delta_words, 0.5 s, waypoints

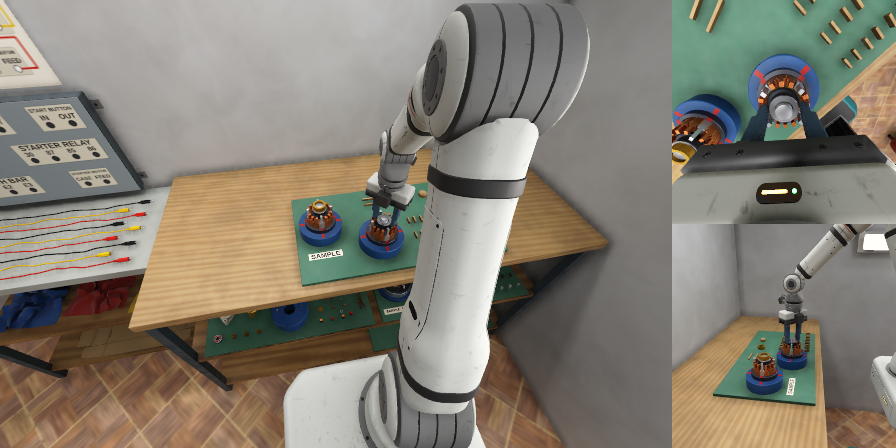R 134 557 523, 0 100 0, 83 0 -56, 44. Base. Camera 680, 0 74 67, 100 0 0

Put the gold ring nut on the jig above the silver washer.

R up 21 away 1 open 4 B500500500
